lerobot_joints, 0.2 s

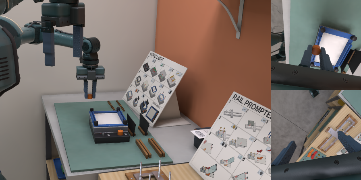R joints 143 59 -103 109 -53 112 -100, 333 -269 444, 0 0 -100, 43 90 0, 110. L joints 76 82 -81 119 86 -88 -42, 364 370 155, 0 1 -100, 98 18 0, 21. Torso joints 437. Base. Camera 431 -1147 620, 8 96 -28, 100 -7 4
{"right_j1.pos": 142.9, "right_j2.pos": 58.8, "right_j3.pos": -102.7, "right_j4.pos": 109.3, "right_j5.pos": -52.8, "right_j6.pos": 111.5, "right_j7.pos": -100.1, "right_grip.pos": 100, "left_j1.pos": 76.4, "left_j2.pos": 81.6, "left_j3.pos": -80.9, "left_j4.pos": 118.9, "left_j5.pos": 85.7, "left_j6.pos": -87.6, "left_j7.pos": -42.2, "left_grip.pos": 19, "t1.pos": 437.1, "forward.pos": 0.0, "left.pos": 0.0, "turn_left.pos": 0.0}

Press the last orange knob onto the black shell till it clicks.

{"right_j1.pos": 143.0, "right_j2.pos": 58.8, "right_j3.pos": -102.7, "right_j4.pos": 109.2, "right_j5.pos": -52.8, "right_j6.pos": 111.6, "right_j7.pos": -100.2, "right_grip.pos": 100, "left_j1.pos": 79.5, "left_j2.pos": 71.9, "left_j3.pos": -85.1, "left_j4.pos": 117.7, "left_j5.pos": 84.3, "left_j6.pos": -87.6, "left_j7.pos": -34.1, "left_grip.pos": 0, "t1.pos": 436.4, "forward.pos": -0.1, "left.pos": 0.0, "turn_left.pos": 0.0}
